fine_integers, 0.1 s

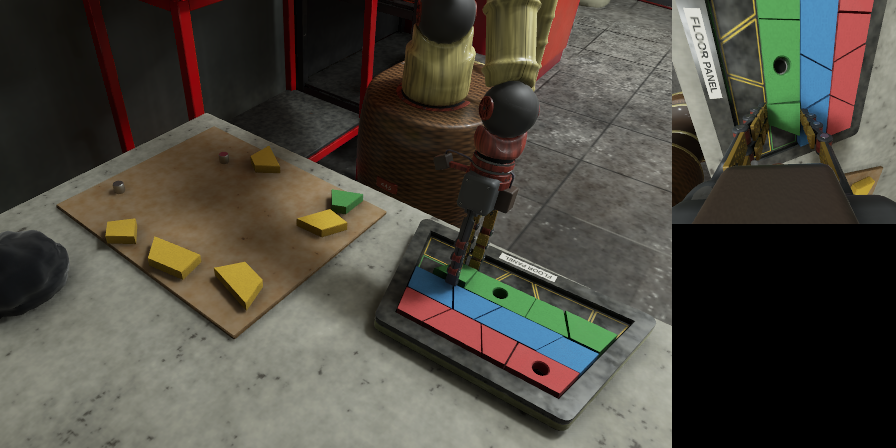R 468 342 52, 21 2 -98, 97 7 21, 51. Base. Camera 1137 609 709, -60 -49 -64, -65 76 2
46849,34228,5248,20366,21897,2450,5084,0,0,0

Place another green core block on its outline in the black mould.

46874,34273,5252,20357,21897,2440,6584,-4,-2,0
